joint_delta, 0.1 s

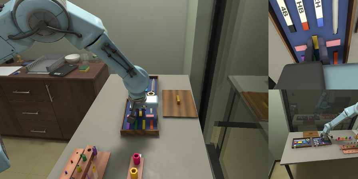R joints 35 61 21 87 -13 32 -74, 638 -188 29, 21 20 -96, 69 -72 1, 11. Torso joints 507. Camera 241 -637 486, 56 66 -50, 74 -67 -6

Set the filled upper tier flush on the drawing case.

R501492501503499506499495
